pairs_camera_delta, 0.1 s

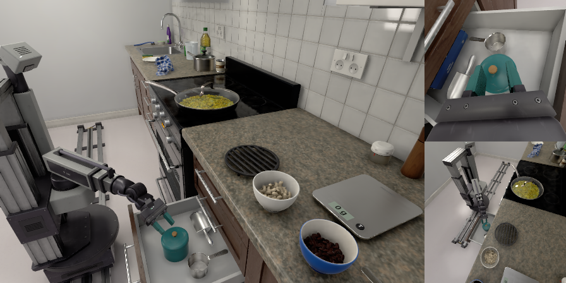R -179 331 951, 70 68 -20, -64 49 -59, 40. Base. Camera 905, 0 -87 -50

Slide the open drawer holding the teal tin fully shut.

position x=-11 y=+1 z=-10 rotation rx=+10.2 ry=+5.9 rz=-6.1 grip=-8 | base forward=+0 left=+0 turn_left=+0.0
